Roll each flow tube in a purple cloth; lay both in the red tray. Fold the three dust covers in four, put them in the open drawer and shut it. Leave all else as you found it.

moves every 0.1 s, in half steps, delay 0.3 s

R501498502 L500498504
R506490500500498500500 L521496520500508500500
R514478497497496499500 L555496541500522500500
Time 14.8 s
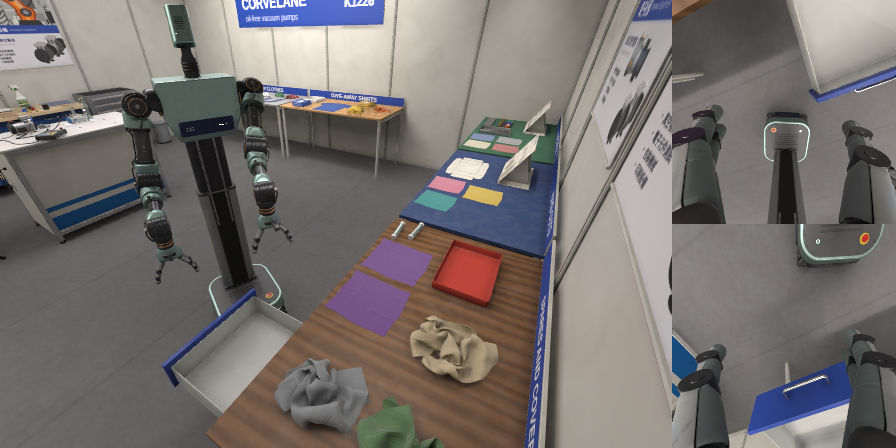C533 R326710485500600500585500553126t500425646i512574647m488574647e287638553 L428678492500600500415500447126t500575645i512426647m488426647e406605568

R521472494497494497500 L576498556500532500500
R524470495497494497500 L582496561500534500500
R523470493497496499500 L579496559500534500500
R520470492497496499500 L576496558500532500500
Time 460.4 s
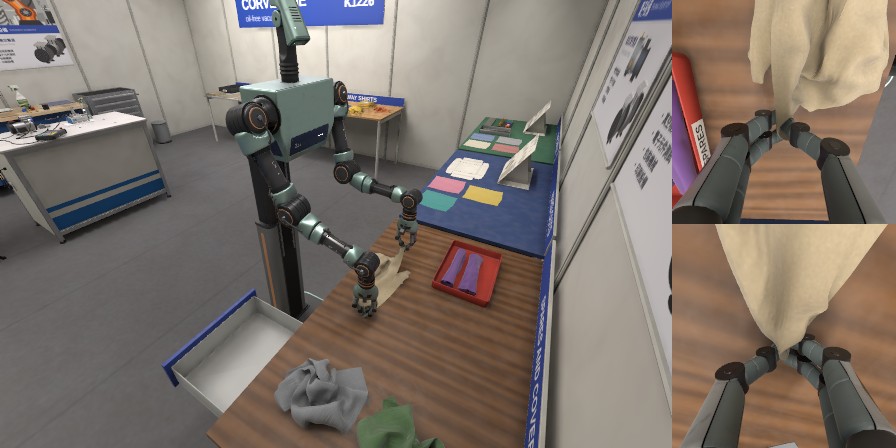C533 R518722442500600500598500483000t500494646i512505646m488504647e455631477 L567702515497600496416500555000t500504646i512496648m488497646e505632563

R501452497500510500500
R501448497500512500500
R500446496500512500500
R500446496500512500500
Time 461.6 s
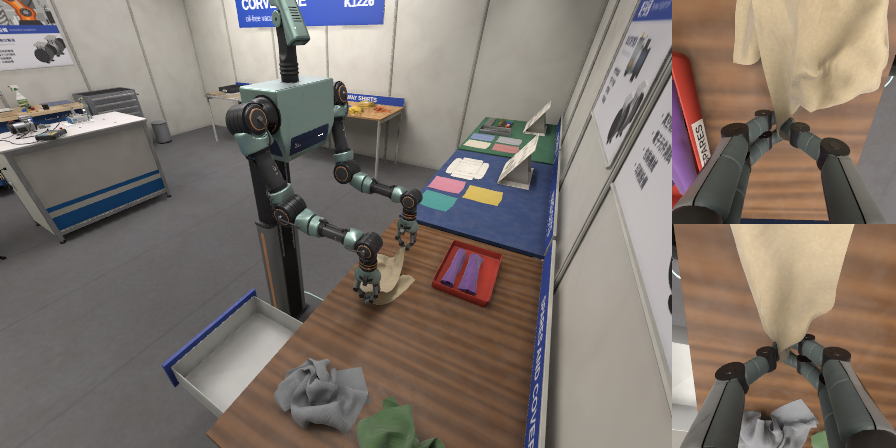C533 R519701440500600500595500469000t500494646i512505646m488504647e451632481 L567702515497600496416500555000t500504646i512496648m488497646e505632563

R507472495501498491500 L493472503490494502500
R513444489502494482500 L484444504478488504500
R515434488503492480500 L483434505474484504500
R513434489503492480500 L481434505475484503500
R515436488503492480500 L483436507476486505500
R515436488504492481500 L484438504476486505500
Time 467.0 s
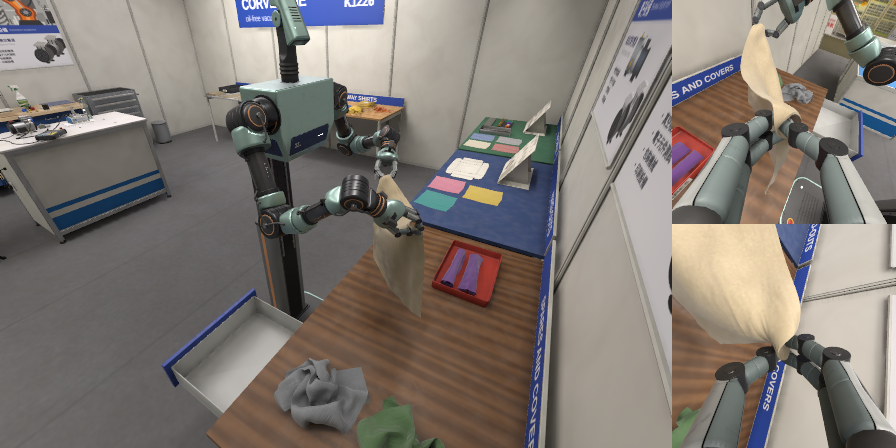C533 R550619427576561520564423494000t500494646i512504646m488504647e447625450 L540619514483542411402487513000t500502645i512496648m488498647e509622629

hold
hold
hold
hold
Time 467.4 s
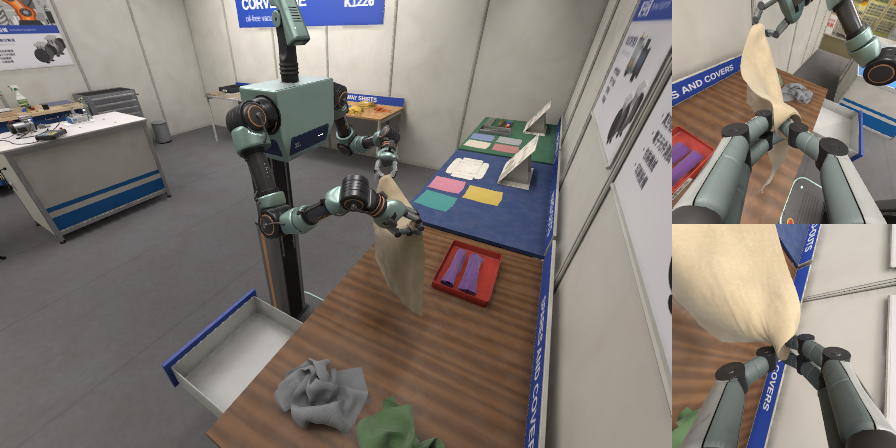C533 R550619427576561520564423494000t500494646i512504646m488504647e447625450 L540619514483542411402487513000t500502645i512496648m488498647e509622629

hold
hold
hold
hold
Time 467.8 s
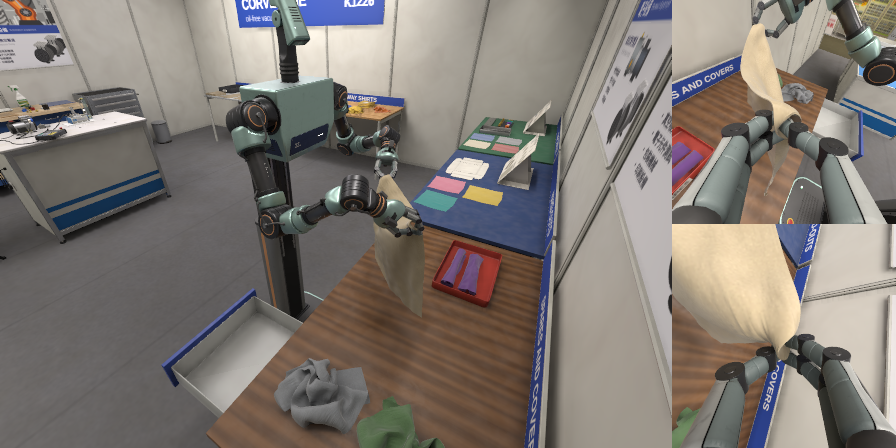C533 R550619427576561520564423494000t500494646i512504646m488504647e447625450 L540619514483542411402487513000t500502645i512496648m488498647e509622629

hold
hold
hold
hold
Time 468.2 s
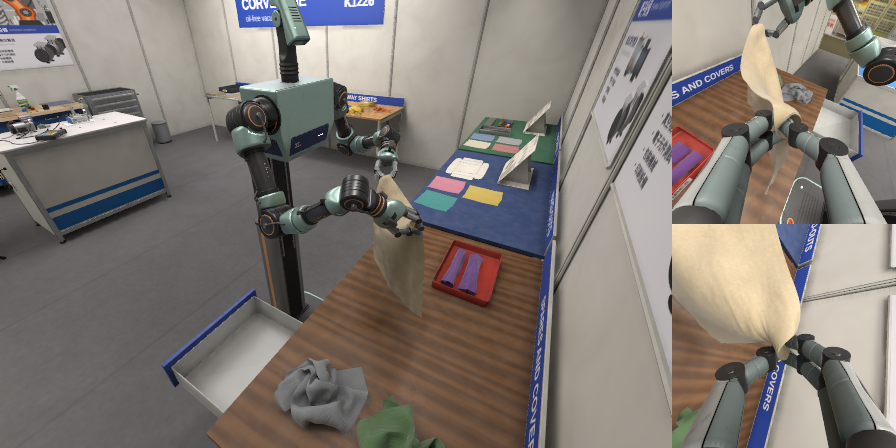C533 R550619427576561520564423494000t500494646i512504646m488504647e447625450 L540619514483542411402487513000t500502645i512496648m488498647e509622629

hold
hold
hold
B500499500
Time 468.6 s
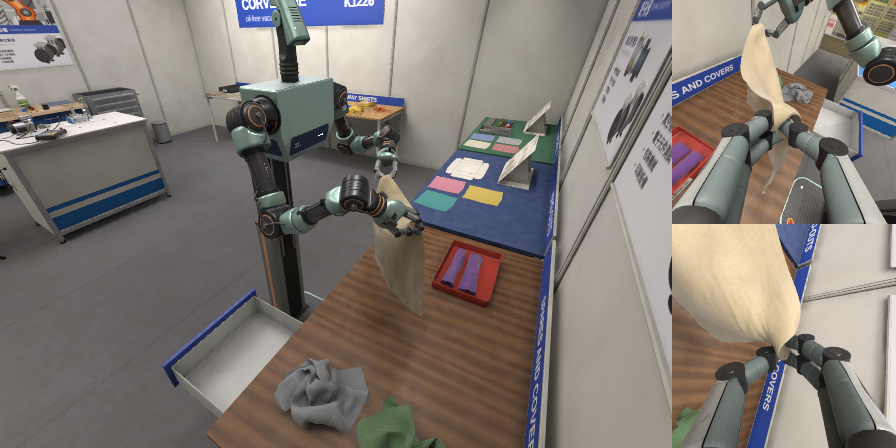C533 R550619427576561520564423494000t500494646i512504646m488504647e447625450 L540619514483542411402487513000t500502645i512496648m488498646e509622629

B499491500
B496477500
B494462500
B493451500
B492445500
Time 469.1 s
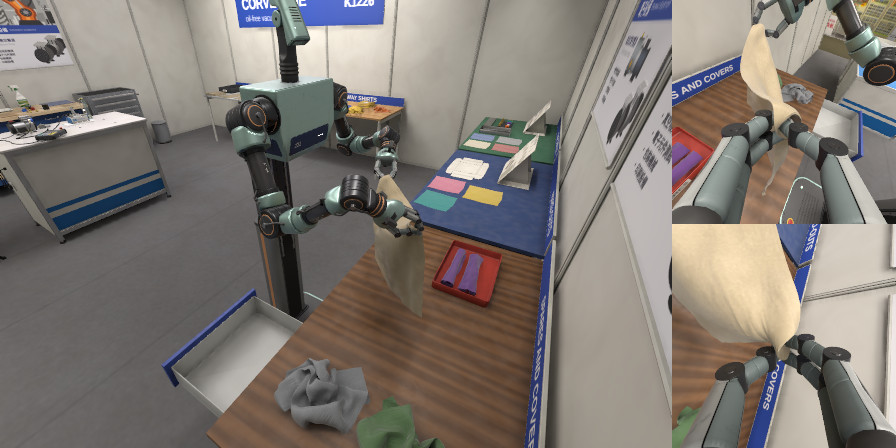C533 R549619427576562520564423494000t500494646i512504646m488504647e446625449 L539620514482542411402487513000t500502645i512496648m488498647e508622628

B491444500
B492449500
B494460500
B496472500
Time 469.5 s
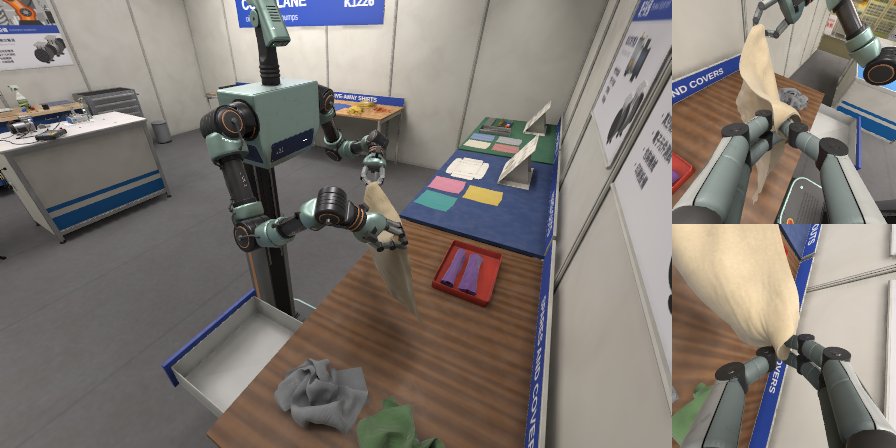C533 R532619408576561520564423494000t500494646i512504646m488504647e432625434 L523619495483542411402488513000t500502645i512496648m488498647e494623612

B498486500
hold
hold
hold
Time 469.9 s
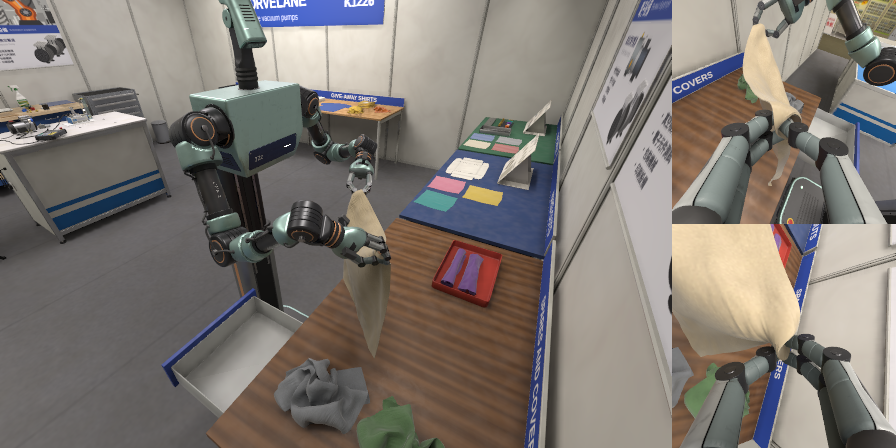C533 R521619396576561520563423494000t500494646i512504646m488504647e420625420 L511619483483543411402488513000t500502645i512496648m488498647e482621599

hold
R492498495
hold
hold
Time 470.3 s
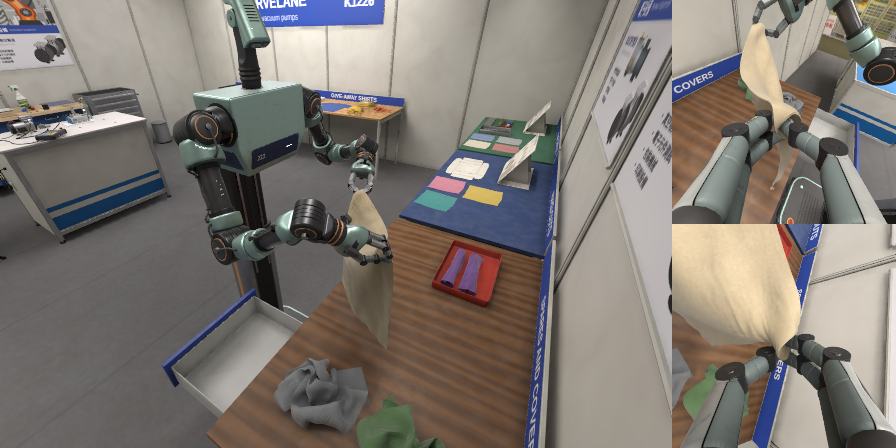C533 R523619398576562520564423494000t500494646i512504646m488504647e420625420 L513620485482542411402487513000t500502645i512496648m488498647e482622599

hold
hold
hold
hold
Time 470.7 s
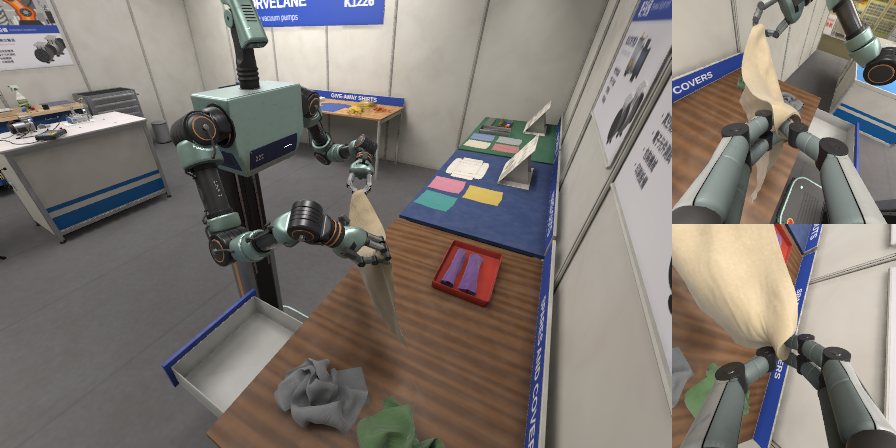C533 R522619396576561520564423494000t500494646i512504646m488504647e419625420 L512619483483543411402488513000t500502645i512496648m488498647e482622599

hold
hold
hold
hold
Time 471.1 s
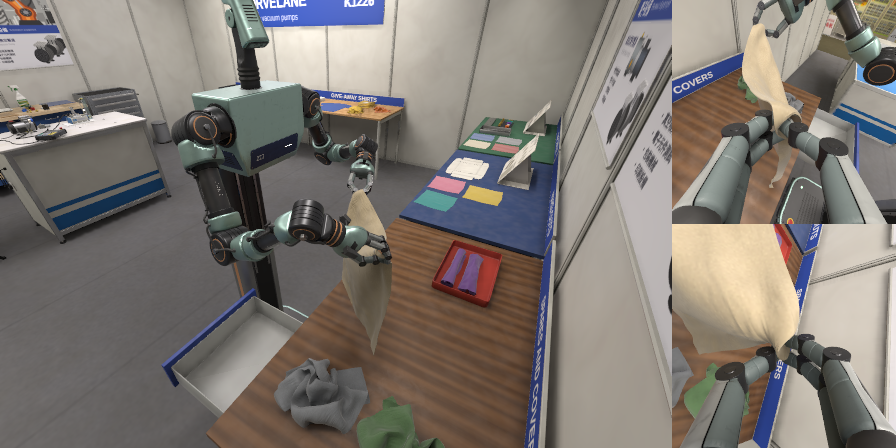C533 R522619397576561520564423494000t500494646i512504646m488504647e419625420 L512619484483542411402487513000t500502645i512496648m488498647e482622599

hold
hold
hold
hold
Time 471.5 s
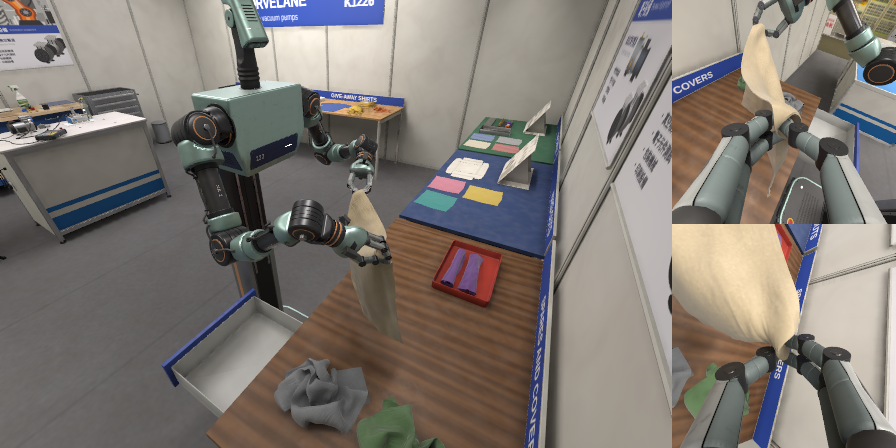C533 R522619397576561520564423494000t500494646i512504646m488504647e419625420 L512619484483542411402487513000t500502645i512496648m488498647e482622599

hold
hold
hold
hold
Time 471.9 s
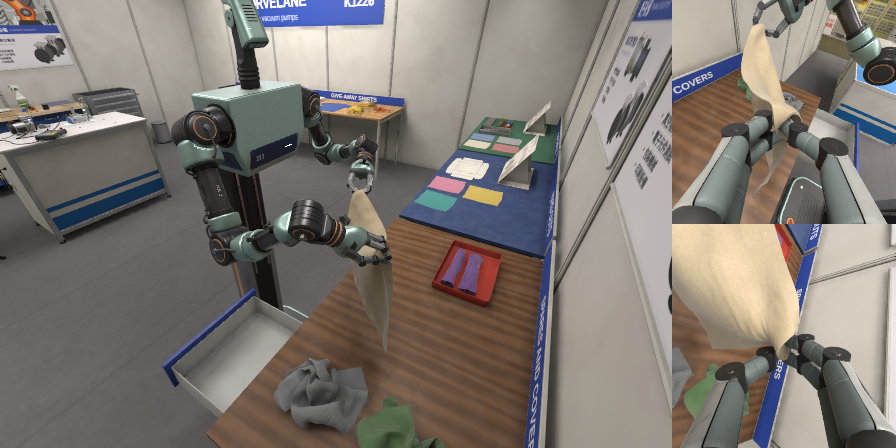C533 R522619397576561520564423494000t500494646i512504646m488504647e419625420 L512619484483542411402487513000t500502645i512496648m488498647e482622599

hold
hold
hold
hold
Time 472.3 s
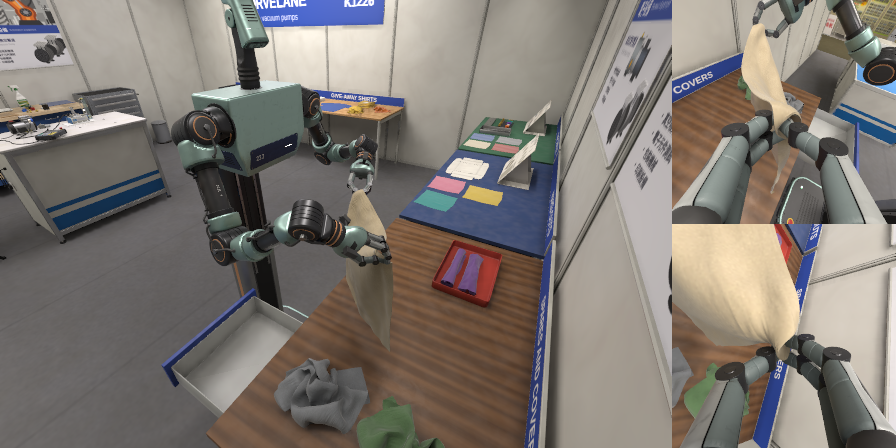C533 R522619397576561520564423494000t500494646i512504646m488504647e419625420 L512619484483542411402487513000t500502645i512496648m488498647e482622599

hold
hold
hold
hold
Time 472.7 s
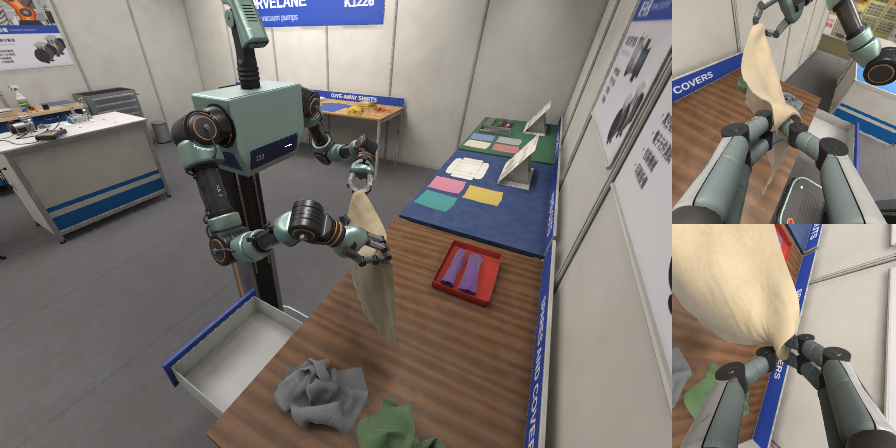C533 R522619397576561520564423494000t500494646i512504646m488504647e419625420 L512619484483542411402487513000t500502645i512496648m488498647e482622599

hold
hold
hold
hold
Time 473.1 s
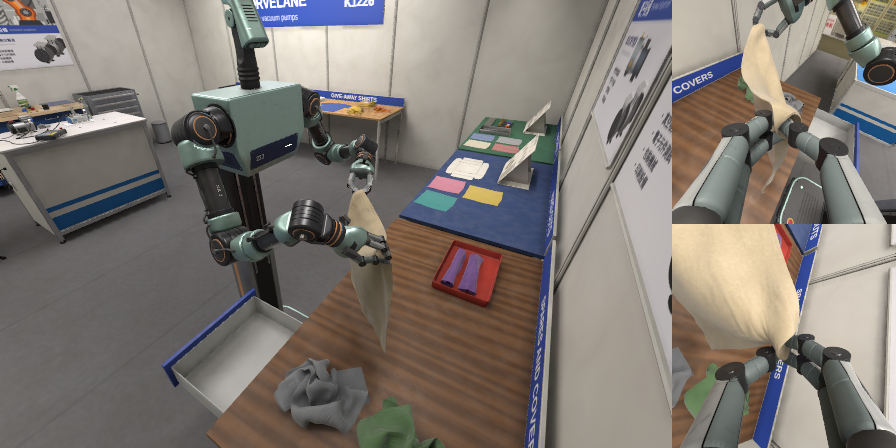C533 R522619397576561520564423494000t500494646i512504646m488504647e419625420 L512619484483542411402487513000t500502645i512496648m488498647e482622599

hold
hold
hold
hold
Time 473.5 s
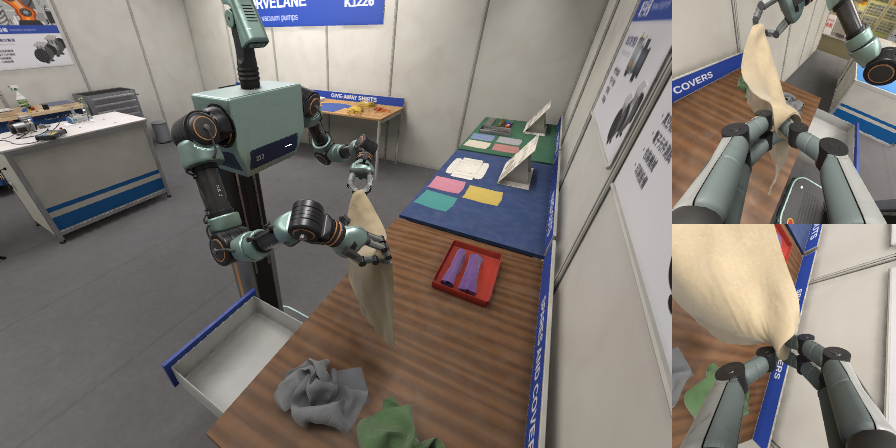C533 R522619397576561520564423494000t500494646i512504646m488504647e419625420 L512619484483542411402487513000t500502645i512496648m488498647e482622599

hold
hold
hold
hold
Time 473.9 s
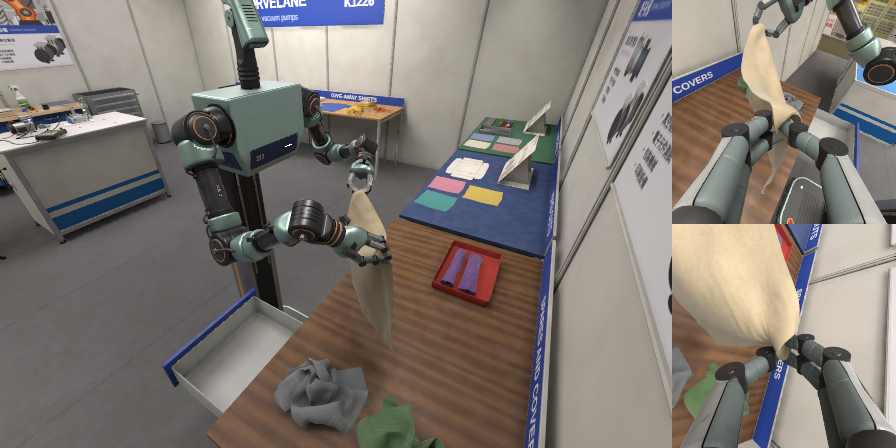C533 R522619397576561520564423494000t500494646i512504646m488504647e419625420 L512619484483542411402487513000t500502645i512496648m488498647e482622599

hold
hold
hold
R499500496 L500500504
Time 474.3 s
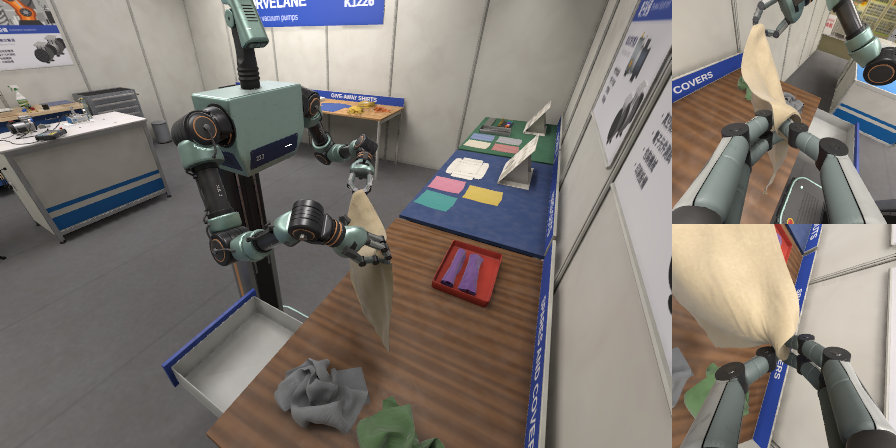C533 R522619397576561520564423494000t500494646i512504646m488504647e419625420 L512619484483542411402487513000t500502645i512496648m488498647e482622599

R502500493503500501500 L500500506502498499500
R505500492 L500500506
R505500490503500501500 L500500506502498499500
R503500490 L503502507502498499500
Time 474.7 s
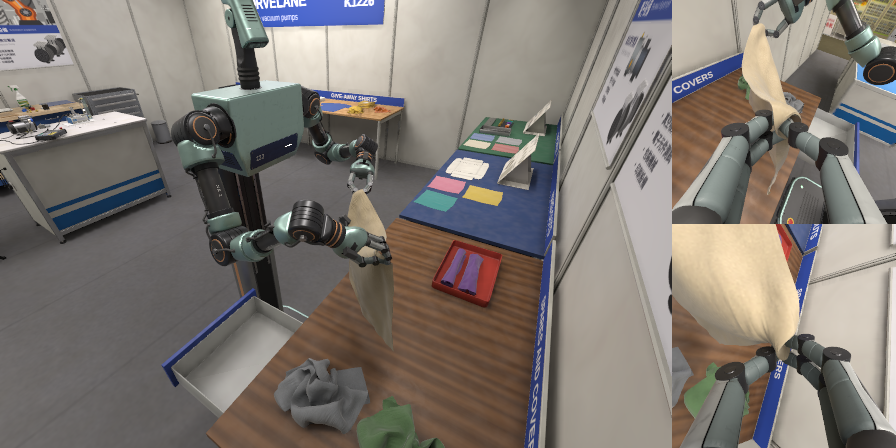C533 R522620396576561520564423493000t500494646i512504646m488504647e419625420 L513620484483543411402488513000t500502645i512496648m488498647e482621599

R503500490502500499500 L503502507502498499500
R503500492503500501500 L501500508502498499500
R503500492503500501500 L500500506502498499500
hold
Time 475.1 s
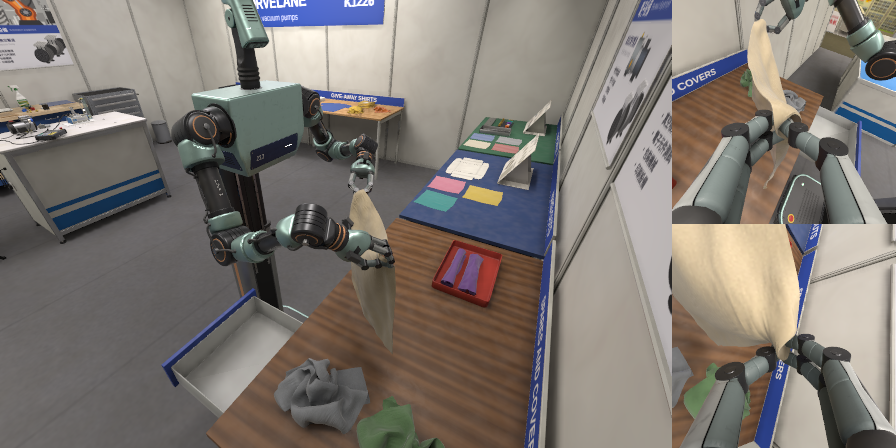C533 R524620394576562522564424492000t500494646i512504646m488504647e421623418 L514620485484544412401488511000t500502645i512496648m488498646e483619602

hold
hold
hold
hold
